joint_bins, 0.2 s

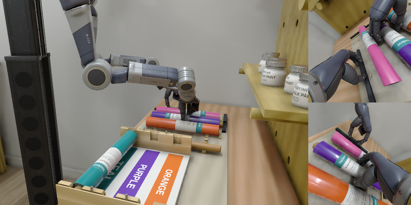R joints -8 19 10 64 37 -68 -76, 502 -75 38, 3 6 -100, 42 91 7, 49, tips 15 15 124, 24 79 126, 6 79 125, -10 40 66, -21 39 59. L joints 0 6 -12 79 10 -48 -11, 493 88 37, 1 -4 -100, -94 34 -3, 38, tips 15 -21 124, 24 -78 126, 6 -70 125, -10 -43 55, -22 -42 50. Torso joints 665. Base. Camera 241 -980 395, 13 95 -29, 99 -13 2

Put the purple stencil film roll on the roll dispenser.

128 128 128 128 128 128 128 105 128 132 128 128 123 128 128 124 128 128 128 128 128 128 128 128 128 128 128 128 128 128 60 127 137 130 129 119 130 128 128 128 128 128 128 128 128 128 128 128 128 128
